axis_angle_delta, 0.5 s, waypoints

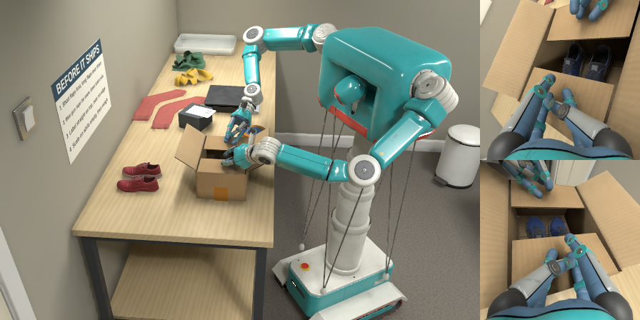R 490 -191 141, 70 54 -47, 35 -83 -43, 0, tips 0 21 112, 18 0 131, 0 24 130, -15 0 130. L 557 -63 143, 25 -80 -55, -93 -35 9, 0, tips 0 -21 112, 18 0 131, 0 -24 130, -13 0 130. Base. Camera 1095 1098 997, -37 -74 -56, -90 44 1

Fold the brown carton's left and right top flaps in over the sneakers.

right position: 3.7 1.2 6.8; rotation: 0.77 -0.13 0.62 12.3; thumb: 0.0 0.3 -0.3; index: 0.0 0.0 0.0; middle: 0.0 -0.2 -0.1; ring: -0.8 0.0 0.2
left position: 0.0 0.1 -0.4; rotation: 0.57 -0.57 -0.59 0.5; thumb: 0.0 -0.2 -0.2; index: 0.0 0.0 0.0; middle: 0.0 0.4 -0.1; ring: -1.3 0.0 0.2
base: 0.0 0.0 0.0
